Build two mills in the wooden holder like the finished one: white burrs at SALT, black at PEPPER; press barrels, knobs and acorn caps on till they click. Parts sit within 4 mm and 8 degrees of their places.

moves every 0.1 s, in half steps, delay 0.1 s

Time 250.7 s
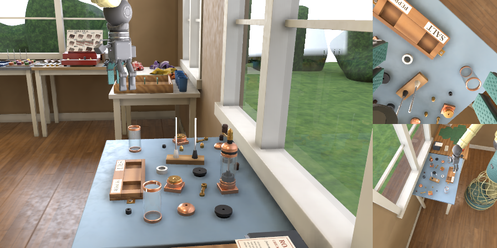C517 R448554524500600500452500588112e395422446

hold
B500500503
B500500512
B500500524
R497500504 B500500535
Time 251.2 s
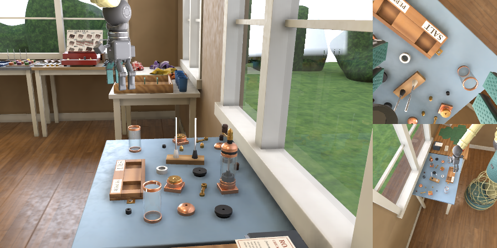C517 R445554528500600500449500586112e395422449

B500500546
B500500556
R500500502 B500500564
B500500570
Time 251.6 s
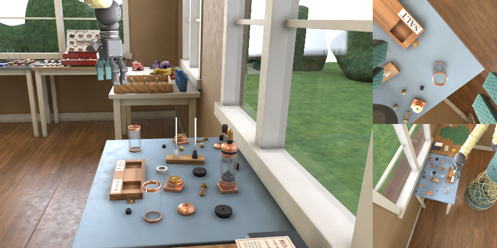C517 R431554550500600500436500577112e395422464

R498500502 B500500575
B500500577
B500500579
B500500578
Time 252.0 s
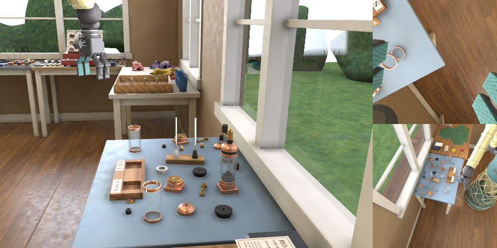C517 R406555576500600500420500560112e390422484

B500500575
B500500571
B500500565
B500500557
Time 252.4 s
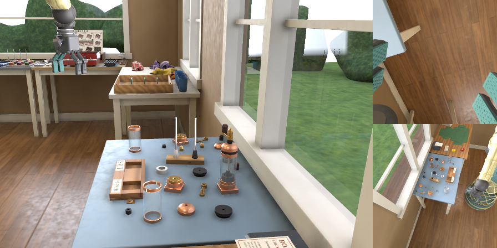C517 R377555595500600500409500542112e382422501

B500500547
B500500537
B500500526
R502500498 B500500514
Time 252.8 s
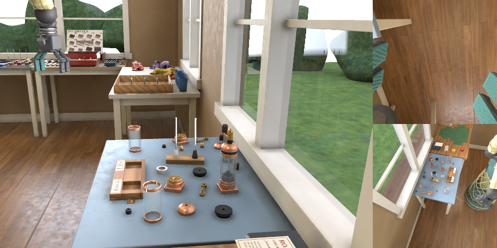C517 R361555602500600500405500531112e375422510

R504500499 B502500504
B510500500
B520500499
B530500499
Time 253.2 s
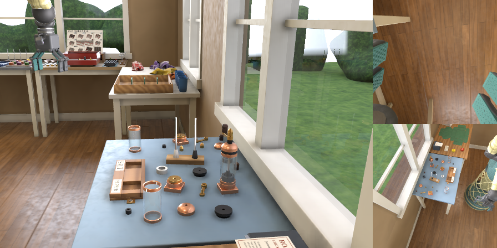C517 R361554606500600500405500530112e377422514

B540500499
B548500500
B555500500
B561500500
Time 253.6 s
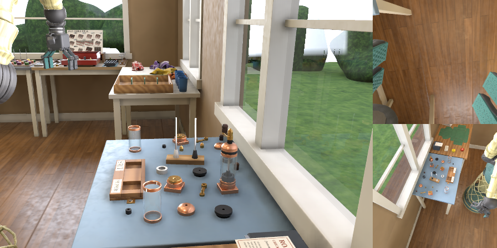C517 R367554625500600500405500530112e383422533

R500500502 B565500499
B568500499
B568500500
B567500500
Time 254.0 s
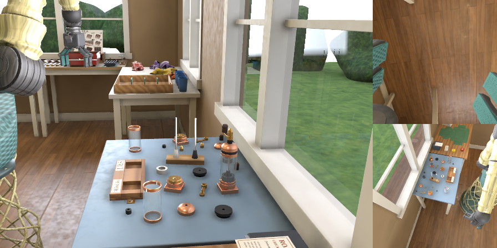C517 R377554652500600500405500530112e392422560

B563500500
B558500500
B552500500
B545500499
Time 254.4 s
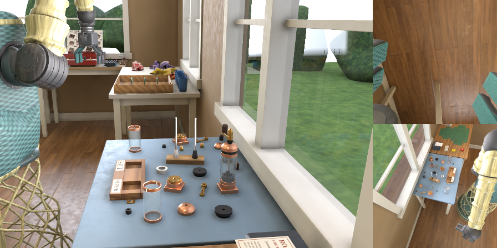C517 R385555677500600500405500530112e400422584

B536500499
B526500500
B514500500
B505500499
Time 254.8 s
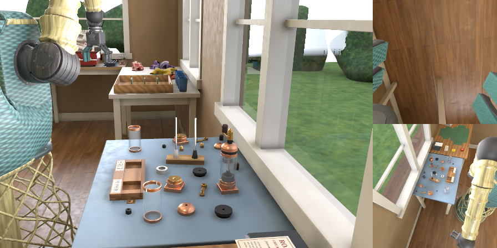C517 R389555688500600499405500531112e404422595

B500500494
B499500487
B500500479
R502500500 B500500470
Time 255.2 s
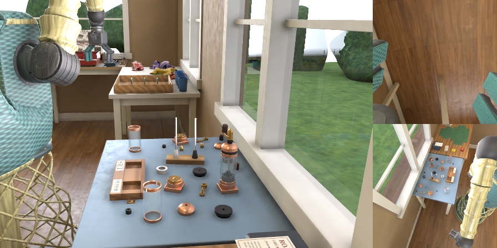C517 R394554686500600500406500534112e405422593

R502500498 B499500462
B499500455
B500500449
B500500443
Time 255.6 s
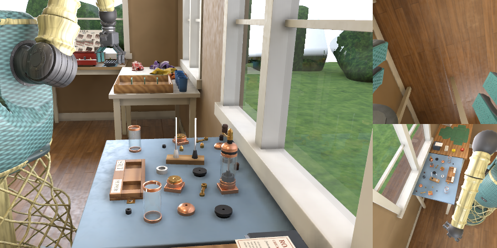C517 R412554676500600500411500546112e412422583

R502500500 B500500437
B500500431
B500500427
B500500424
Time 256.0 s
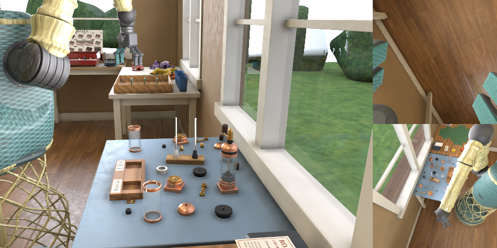C517 R439554657500600500422500563112e419422566

B500500421
R500500500 B500500418
B500500416
B500500416
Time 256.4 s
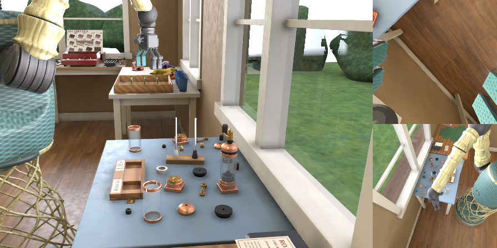C517 R464554629500600500440500580112e423422545

B500500417
B500500417
B500500419
B500500422
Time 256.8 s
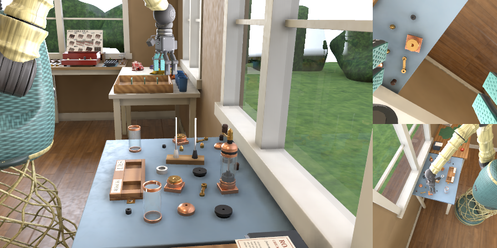C517 R482554594500600500461500592112e422422522

B500500424
B500500428
B500500433
B500500439
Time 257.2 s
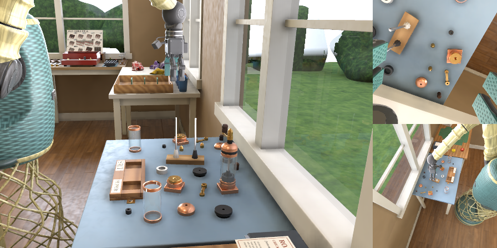C517 R491554561500600500482500598112e416422504

B500500445
B500500451
R499500504 B500500457
B500500465
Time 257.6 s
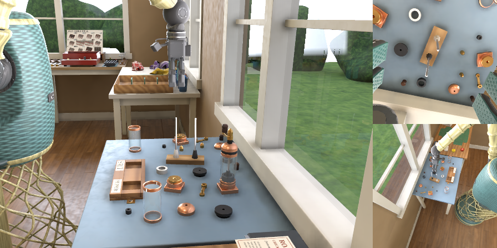C517 R492554537500600500497500600112e410422492

B500500472
B500500480
R500500502 B500500488
R499500504
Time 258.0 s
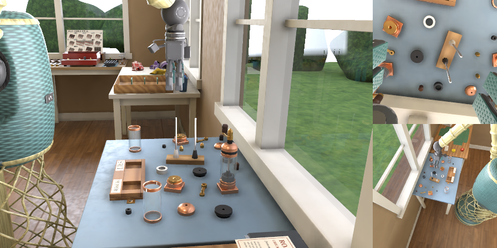C517 R491555527500600500504500600112e407422487

hold
hold
hold
hold
hold
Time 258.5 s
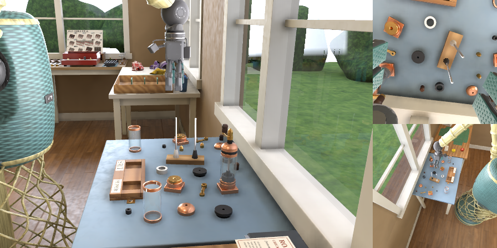C517 R491555527500600500504500600112e407422487

R501502504
R502508511e512506502
R505516519498498502500e522512504
R508524526496498501500e531518507
